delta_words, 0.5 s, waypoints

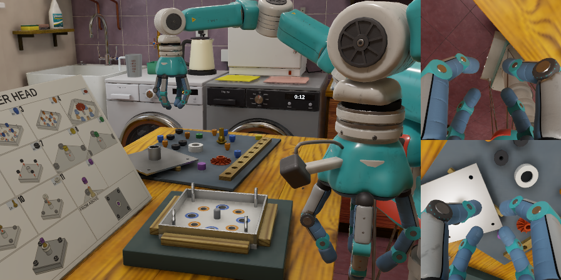R -104 230 1181, 0 100 -1, 92 -1 -40, 30, tips 0 -22 123, 21 0 123, 0 21 123, -21 0 123. L 146 237 405, -1 100 0, -96 -1 27, 38, tips 0 25 123, 25 0 123, 0 -26 123, -25 0 123. Base. Camera 383, 0 27 96, 100 1 0

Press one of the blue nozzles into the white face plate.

R left 51 down 70 away 119 ccw 19 open 1t500500500i501500500m500501500r499500500 L right 0 open 1t500500500i501500500m500500500r499500500 B500500500
